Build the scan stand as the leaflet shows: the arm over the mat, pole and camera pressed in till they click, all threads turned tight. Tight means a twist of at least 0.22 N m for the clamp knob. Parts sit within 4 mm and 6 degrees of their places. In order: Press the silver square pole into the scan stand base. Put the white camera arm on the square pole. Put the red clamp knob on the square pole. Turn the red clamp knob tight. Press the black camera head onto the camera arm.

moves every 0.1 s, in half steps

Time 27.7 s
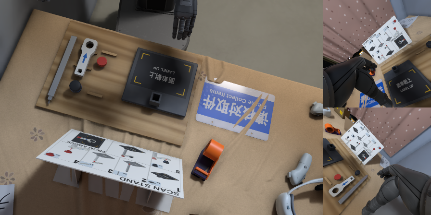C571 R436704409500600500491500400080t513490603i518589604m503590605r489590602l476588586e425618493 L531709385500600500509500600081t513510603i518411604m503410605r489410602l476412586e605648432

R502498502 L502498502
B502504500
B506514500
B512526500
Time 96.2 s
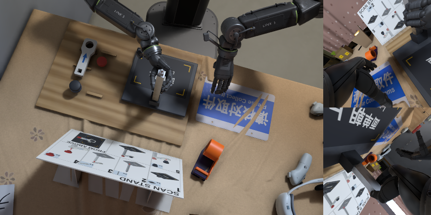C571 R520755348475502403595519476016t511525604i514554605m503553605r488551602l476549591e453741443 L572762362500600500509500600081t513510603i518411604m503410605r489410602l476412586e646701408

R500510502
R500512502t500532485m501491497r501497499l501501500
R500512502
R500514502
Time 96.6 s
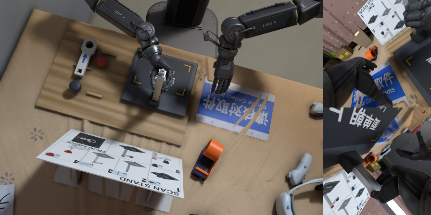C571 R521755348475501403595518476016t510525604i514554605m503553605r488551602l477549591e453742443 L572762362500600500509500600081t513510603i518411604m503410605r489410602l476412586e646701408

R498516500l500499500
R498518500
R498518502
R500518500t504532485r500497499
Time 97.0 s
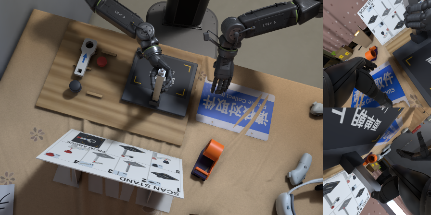C571 R520756348475501403595518475016t508524604i514554605m503553605r488551602l477549591e453743444 L572762362500600500509500600081t513510603i518411604m503410605r489410602l476412586e646701408

R500518500
Rt509534483i503481493m501491496r502494498
hold
hold
R500500500502500500500
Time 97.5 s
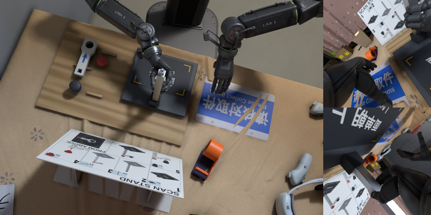C571 R521756348475501403595518475017t508524604i515554605m504553605r489550602l477549591e453743443 L572762362500600500509500600081t513510603i518411604m503410605r489410602l476412586e646701408

hold
hold
hold
hold
hold
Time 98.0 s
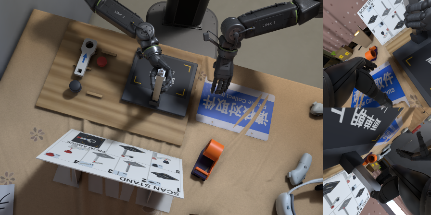C571 R520756348475501403595518476016t510524604i516554605m504553605r490550602l477549591e453743444 L572762362500600500509500600081t513510603i518411604m503410605r489410602l476412586e646701408

R500498502500500500500
hold
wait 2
R502498502t505534483i501480492
hold
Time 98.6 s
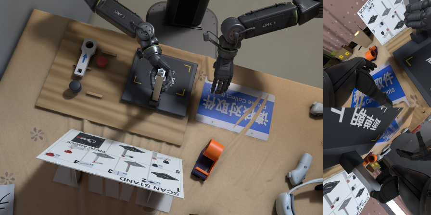C571 R520756348475501403595518476016t511524604i517554605m504553605r490550602l477549591e453742444 L572762362500600500509500600081t513510603i518411604m503410605r489410602l476412586e646701408

hold
R500500502
hold
Rt501522492i498488496m500495498r500497499
Rt500504499i500498499m500499499r500499500
Rt500499500i500501500m500501500r500501500l500501500
Rt500499500i501501500m500501500r500502500l500502500
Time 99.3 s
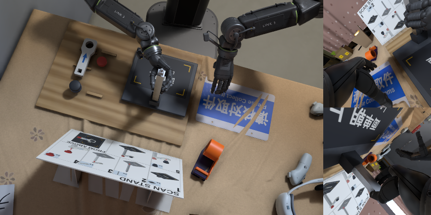C571 R520755348475501403595518476019t511523604i519556605m504554605r490551603l477549591e453742444 L572762362500600500509500600081t513510603i518411604m503410605r489410602l476412586e646701408

Rt500499500i501501500m500502500r500502500l500503500
Rt501498500i501502500m500503500r500503500l500503500
Rt501493500i500507500m500507500r500508500l500508500
Rt501491500i499512500m500510500r500513500l500515500
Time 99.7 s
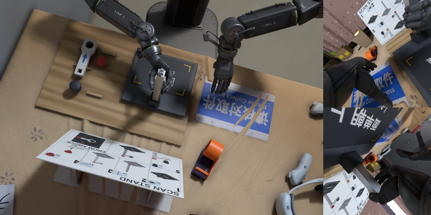C571 R520756348475501403595518476030t512518604i519561606m504559605r490557603l477556592e453742444 L572762362500600500509500600081t513510603i518411604m503410605r489410602l476412586e646701408

Ri499507500m499508500r500509500l499513500
Rt500497500i499502500r500506499l500509500
hold
hold
hold
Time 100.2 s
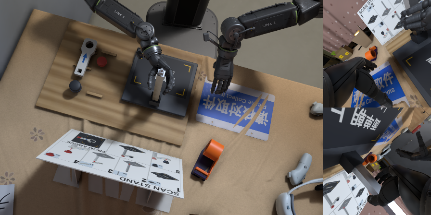C571 R520756348475501403595518476040t512513604i518566606m503566605r490566602l477568592e453742444 L572762362500600500509500600081t513510603i518411604m503410605r489410602l476412586e646701408

hold
R502500504
R504504512
R506506524502500502500
R511504542
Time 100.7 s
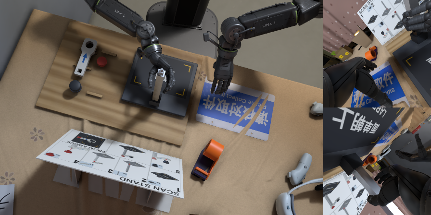C571 R521756351475502403595519476040t512513604i518566606m503566605r490566602l477568592e452743444 L572762362500600500509500600081t513510603i518411604m503410605r489410602l476412586e646701408

R517500558
R519498566
R517496562
R513496548
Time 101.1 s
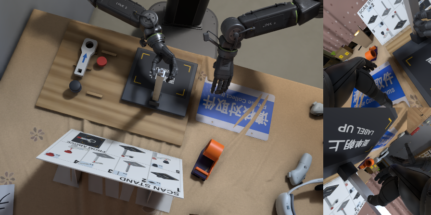C571 R523756360475502403595519476040t512513604i518566606m503566605r490566602l477568592e450743448 L572762362500600500509500600081t513510603i518411604m503410605r489410602l476412586e646701408

R510498534
R506500520
hold
hold
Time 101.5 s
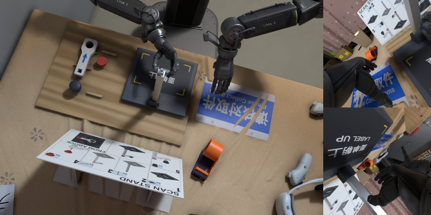C571 R525756365475502403595519476040t512513604i518566606m503566605r490566602l477568592e450744449 L572762362500600500509500600081t513510603i518411604m503410605r489410602l476412586e646701408

R502498502
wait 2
R502496502 L502496502
R502488502e502486496 L502488502e498490498
R500472502e502472496 L500474502e498476498
R500456502e500458498 L500458502e498462500
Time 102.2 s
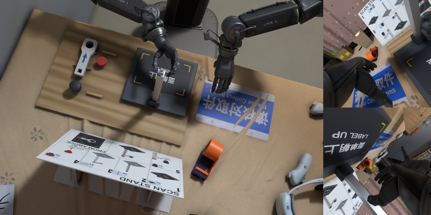C571 R525753365475502403595519476040t512513604i518566606m503566605r490566602l477568592e450741449 L572759362500600500509500600081t513510603i518411604m503410605r489410602l476412586e646699408

R500444502e500450496 L502444502e500454502
R502446502e502452496 L502446502e500454500
R502448502e502452498 L502446502e500454500
R502452502e502454498 L500450502e498454498
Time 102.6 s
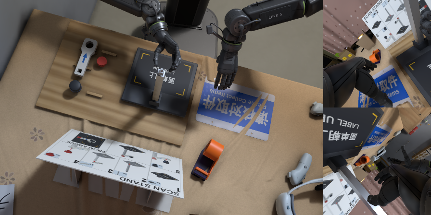C571 R525744365475502403595519476040t512513604i518566606m503566605r490566602l477568592e449732449 L572749362500600500509500600081t513510603i518411604m503410605r489410602l476412586e646691408

R502452502e502454498 L500452502e498454498
R500448502e502452498 L500450502e498452498
R500450502e502452498 L502452502e498452498
R502450502e502450498 L502450502e498452498
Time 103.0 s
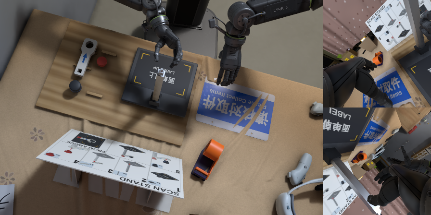C571 R525736365475502403595519476040t512513604i518566606m503566605r490566602l477568592e449724449 L572741362500600500509500600081t513510603i518411604m503410605r489410602l476412586e646682408

R502448502e502450498 L502448502e498450498
R502450502e502450498 L502450502e498450498
R500462502e502456498 L502460502e498456496
R500478502 Le496476496
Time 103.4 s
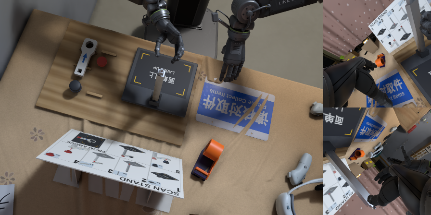C571 R525727365475502403595519476040t512513604i518566606m503566605r490566602l477568592e450715449 L572732362500600500509500600081t513510603i518411604m503410605r489410602l476412586e646673408

L500492502
hold
hold
hold
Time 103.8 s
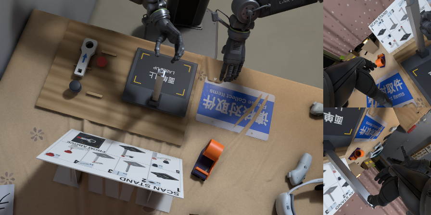C571 R525727365475502403595519476040t512513604i518566606m503566605r490566602l477568592e450713449 L572732362500600500509500600081t513510603i518411604m503410605r489410602l476412586e646671408

R498498510500502500500t500499500i500501500m500501500r500502500l500501500
R492498518504502498500t500493500i500507500m500507500r500507500l500507500
R480500524512502496500 L502498502
R466502524520502492500
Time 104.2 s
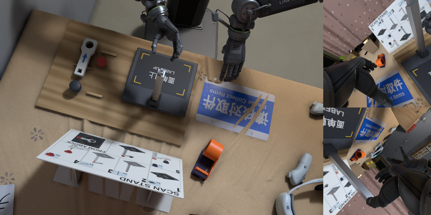C571 R522727368474507404595519476052t512507604i518572606m503572605r490572602l477575592e448712451 L572732362500600500509500600081t513510603i518411604m503410605r489410602l476412586e646671408

R454508519530502488500
R446510517536504486500
R442514513540504485500
R438516513542506485500
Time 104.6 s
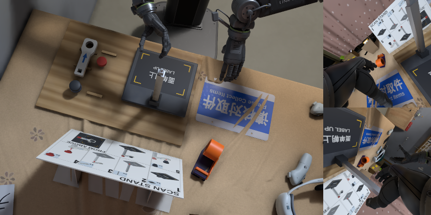C571 R514730370474527407596517477054t512506604i518573606m503572605r490573602l477575592e444706459 L572732362500600500509500600081t513510603i518411604m503410605r489410602l476412586e646671408

R432520511542506485500
R428522511542506485500
R424526509542506483500
R422530509542506483500
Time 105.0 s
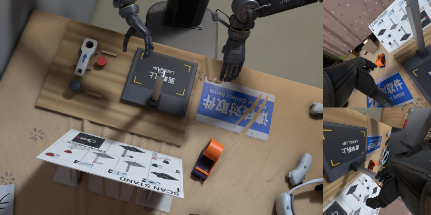C571 R500735372474552419597513478054t512506604i518573606m503572605r490573602l477575592e441700467 L572732362500600500509500600081t513510603i518411604m503410605r489410602l476412586e646671408

R420532509542504483500
R420534507542504483500
R418536507542504483500
R420538507542506485500
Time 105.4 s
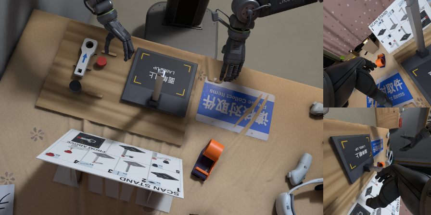C571 R483743374480576438597508478054t512506604i518573606m503572605r490573602l477575592e440699471 L572732362500600500509500600081t513510603i518411604m503410605r489410602l476412586e646671408

R420538507542504485500
R422538505542504485500
R424538505542504483500
R428538505542506485500e509500456
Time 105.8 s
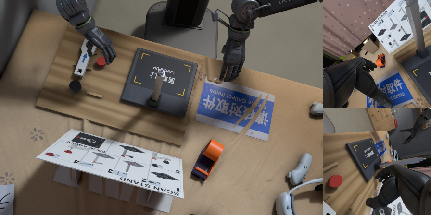C571 R470750375486590458597505478054t512506604i518573606m503572605r490573602l477575592e441700468 L572732362500600500509500600081t513510603i518411604m503410605r489410602l476412586e646671408

R432538503542506485500e515502448
R436536503542506487500
R440540503540506487500
R444544503538504486500
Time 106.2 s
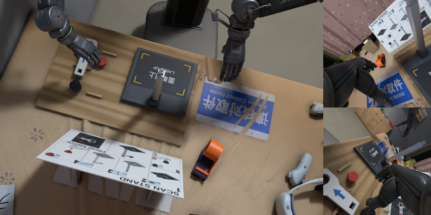C571 R457759376496599486597501475054t512506604i518573606m503572605r490573602l477575592e443701459 L572732362500600500509500600081t513510603i518411604m503410605r489410602l476412586e646672408

R450552505530504490500
R460556505522502494500
R474554506512502498500
R486544504
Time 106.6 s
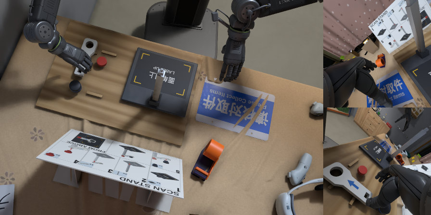C571 R450768377501600499597499474054t512506604i518573606m503572605r490573602l477575592e448706449 L572732362500600500509500600081t513510603i518411604m503410605r489410602l476412586e646672408

R496528502
R500514502
hold
hold
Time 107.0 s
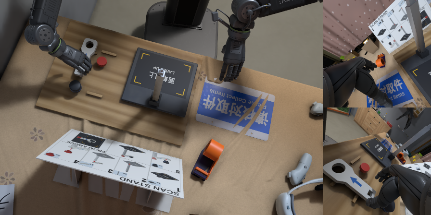C571 R450772377500600499596500474054t512506604i518573606m503572605r490573602l477575592e449708448 L572732362500600500509500600081t513510603i518411604m503410605r489410602l476412586e646672408

R502498502
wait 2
R502504502
R502512500
R502526500502500500500
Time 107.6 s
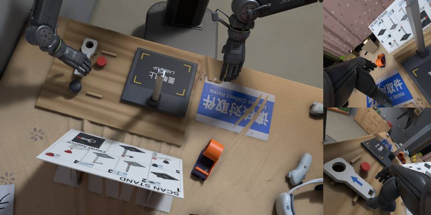C571 R449773377500600499596500474054t512506604i518573606m503572605r490573602l477575592e450709448 L572732362500600500509500600081t513510603i518411604m503410605r489410602l476412586e646672408

R502536500
R502538502
R502532500
R502520502
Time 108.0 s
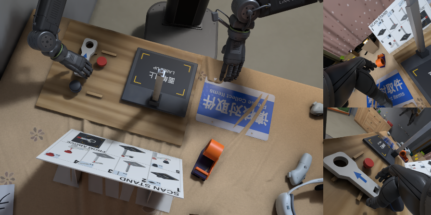C571 R449780377500600501596500473054t512506604i518573606m503572605r490573602l477575592e452712445 L572732362500600500509500600081t513510603i518411604m503410605r489410602l476412586e646672408

R502510502
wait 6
R504496502
hold
hold
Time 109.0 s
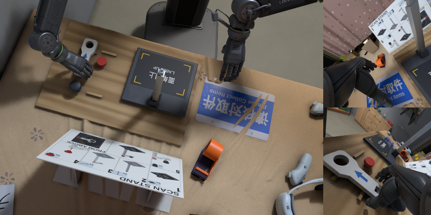C571 R449781377500600500596500474054t512506604i518573606m503572605r490573602l477575592e452713445 L572732362500600500509500600081t513510603i518411604m503410605r489410602l476412586e646672408

hold
R504500502t501506500i500496500m500495500r500495500l500495500
R502502502
R502502502t500506500i500496500m500495500r500495500l500496500
R502500502t500505500i500495500m500495500r500495500l500496500
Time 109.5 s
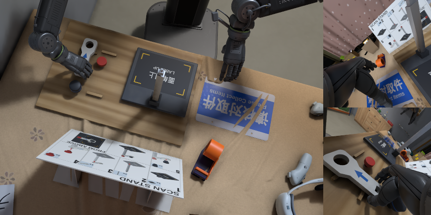C571 R450782377500600500596500474044t513512604i518569606m503568605r490568602l477570592e453713444 L572732362500600500509500600081t513510603i518411604m503410605r489410602l476412586e646672408

Rt500504500i500495500m500495500r500495500l500496500
Rt500504500i500495500m500495500r500495500l500496500
Rt500504500i500494500m500495500r500495500l500496500
Rt500504500i500494500m500495500r500496500l500496500
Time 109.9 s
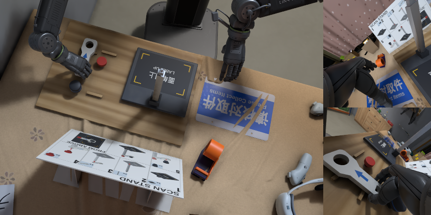C571 R450782377500600500596500474032t513516604i518561606m503561605r490561602l477564592e453713444 L572732362500600500509500600081t513510603i518411604m503410605r489410602l476412586e646672408

Rt500499500i500494500m500495500r500496500l500496500
R502498502t500501500i500498500m500499500r500494500l500494500
Rt501516497i499493498m500498499l500494500
Rt502531491i499487496m500495498r500497499
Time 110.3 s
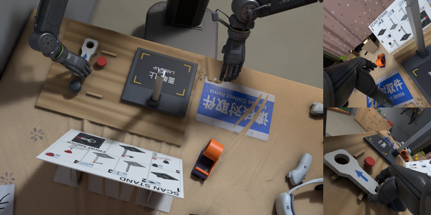C571 R450782377500600500596500474030t513516605i518559605m503559605r490558602l477557592e453713444 L572732362500600500509500600081t513510603i518411604m503410605r489410602l476412586e646672408

Rt503538485i499482494m500491497r500495499
Rm501491496
Rt503536485i500479493m501488496l500498500
Rr501494498 L502498502
R502492502t502536485e504490492 L502492502e498492498
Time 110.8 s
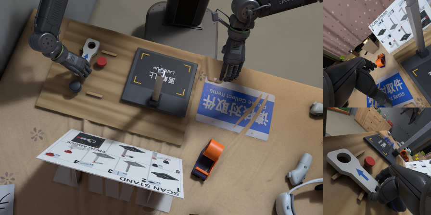C571 R450782377500600500596500474028t514518605i519559606m504559605r489558602l477555592e453713444 L572732362500600500509500600081t513510603i518411604m503410605r489410602l476412586e646672408

R502480502e504478492 L502480502e498480498
R502464502e504466494 L502466502e498466498
R504450504e502458496 L502454502e498458498
R504438504e500448498 L504442502e498448500
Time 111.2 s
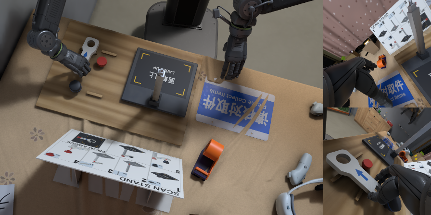C571 R449778376500600500596500473028t514518605i519559606m504558605r490558602l477554592e453708444 L572728362500600500509500600081t513510603i518411604m503410605r489410602l476412586e646666408

R504434502e500444498 L504436502e500446500
R502440502e502448496 L502440502e498448500
R504446502e504452494 L502446502e498452500
R504448502t500536484i498479493m500489496r500495499e504454494 L502450502e498454498
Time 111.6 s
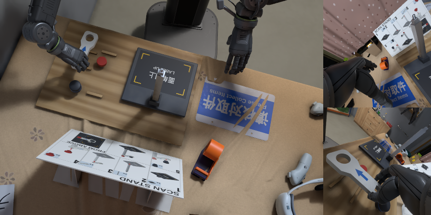C571 R449766377500600500596500474028t514518605i519559606m504558605r490558602l477554592e452698445 L572716362500600500509500600081t513510603i518411604m503410605r489410602l476412586e646656408

R504446502e504452494 L502448502e498452498
R502446502e504450494 L502448502e498450498
R502448504e504452494 L502450502e498452498
R502446502e504452494 L502448502e498450498
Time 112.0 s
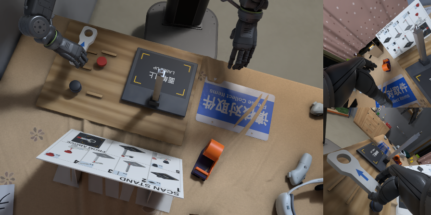C571 R449758377500600500596500474028t514519604i517559606m503559605r489558602l477554592e452689445 L572708362500600500509500600081t513510603i518411604m503410605r489410602l476412586e646647408

R504446502e504452494 L502448502e498450498
R504448502e504452494 L502448502e498450498
R504448504e504452494 L504448502e498452498
R502448504e504452494 L504450504e498452498
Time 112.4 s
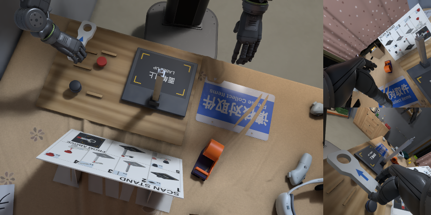C571 R450748376500600500596500474028t514519604i517559606m503559605r489558602l477554592e452680445 L572698362500600500509500600081t513510603i518411604m503410605r489410602l476412586e646638408

R502454504e508454490 L504458504e498454498
R502468502e508466490 L502470502e496464496
R504482502 L502484502
hold
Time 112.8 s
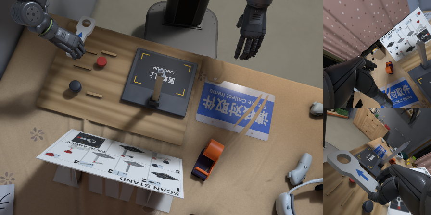C571 R450742377500600500596500474028t514519604i517559606m503559605r489558602l477554592e453673444 L572692362500600500509500600081t513510603i518411604m503410605r489410602l476412586e646631408

hold
Rt499536485r501494498
hold
hold
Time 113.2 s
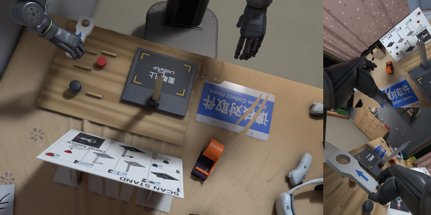C571 R450742377500600500596500474028t512518604i517559606m503559605r490558602l477554592e453673444 L572692362500600500509500600081t513510603i518411604m503410605r489410602l476412586e646631408

R510494500
R520492496
R540482489500498500500
R560470481
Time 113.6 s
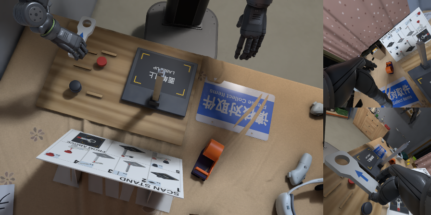C571 R452741375500600500597500474028t512518604i517559605m503559605r490559602l477554592e452672444 L572692362500600500509500600081t513510603i518411604m503410605r489410602l476412586e646631408

R576456473
R586446471
R590436469500498500500e506470484
R592432469e510468476
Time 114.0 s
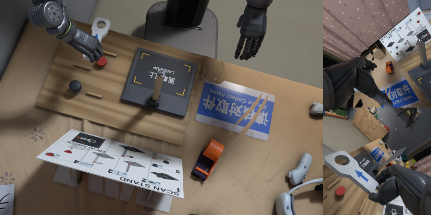C571 R467732370500600500597501475028t512518604i517559605m503559605r490559602l477554592e452668444 L572692362500600500509500600081t513510603i518411604m503410605r489410602l476412586e646631408

R590428469500498498500e514468472
R590428469
R588426469
R590426469500498500500
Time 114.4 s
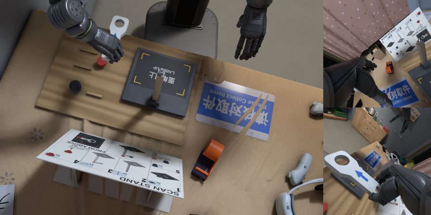C571 R483720364500600500597500475028t512518604i517559605m503559605r490559602l477554592e454662439 L572692362500600500509500600081t513510603i518411604m503410605r489410602l476412586e646631408

R590426469t502536485m500489497r500494498
R590428469
R592432469500498498500e543468455 Le498504498
R592438467
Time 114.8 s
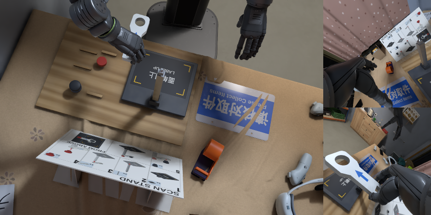C571 R499707358500600501597500476028t512518604i517559606m502559606r489559602l477554592e460657433 L572692362500600500509500600081t513510603i518411604m503410605r489410602l476412586e646631408

R594446467
R592460467
R584482471500498500500
R570504477
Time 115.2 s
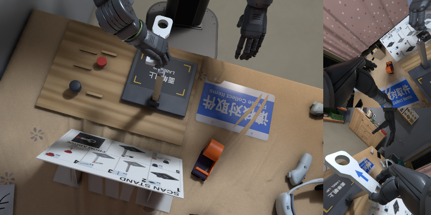C571 R515700352500600501597500477028t512518604i517559606m502559606r489559602l477554592e469654424 L572692362500600500509500600081t513510603i518411604m503410605r489410602l476412586e646631408

R546520487
R526526494
R510522500
R504512502e508504496
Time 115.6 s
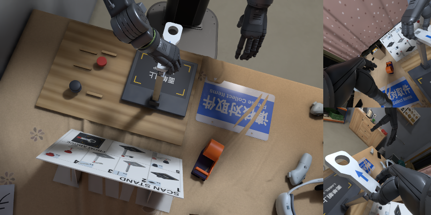C571 R521704349500600501598500478028t512518604i517559606m502559606r489559602l477554592e473656421 L572692362500600500509500600081t513510603i518411604m503410605r489410602l476412586e646631408

Re506498498
hold
hold
hold
